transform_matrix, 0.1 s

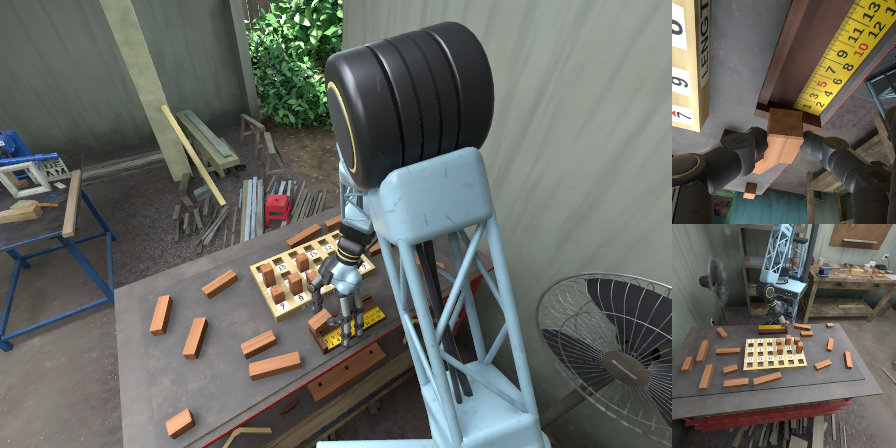R 484 223 107, -30 32 -90, -67 -74 -4, 25, tips 0 -26 175, 30 99 175, 0 23 177, -30 96 176. Base. Camera 24 201 822, 76 -1 -65, -2 -100 0
matrix: 0.679 -0.671 -0.297 0.484 -0.590 -0.740 0.322 0.223 -0.436 -0.044 -0.899 0.107; gripper: 0.025; thumb: 0.000 -0.026 0.175; index: 0.030 0.099 0.175; middle: 0.000 0.023 0.177; ring: -0.030 0.096 0.176
base: 0.000 0.000 0.000

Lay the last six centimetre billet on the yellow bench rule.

matrix: 0.541 -0.784 -0.305 0.494 -0.681 -0.621 0.388 0.197 -0.493 -0.002 -0.870 0.086; gripper: 0.011; thumb: 0.000 0.003 0.162; middle: 0.000 -0.019 0.154
base: 0.000 0.000 -0.001
